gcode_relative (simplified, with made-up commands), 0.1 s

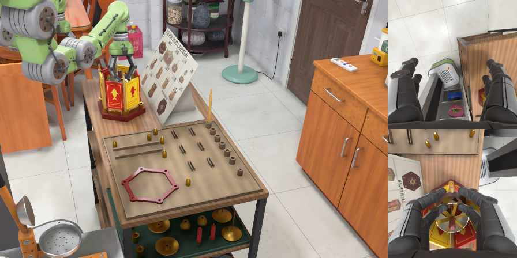R 470 50 193, -9 -20 -98, -97 24 4, 21, tips 18 -19 147, 18 19 147, -18 19 147, -18 -19 147. L 373 468 169, 0 0 -100, 89 -46 0, 126, tips 18 74 147, 18 -74 147, -18 -74 147, -18 74 147. Base. Camera -231 -1422 1028, 49 67 -56, 82 -56 4

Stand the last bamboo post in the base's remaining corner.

T1 G91 G1 X0.4 Y-0.1 Z8.7 A0.0 B0.0 C0.0 S22.2
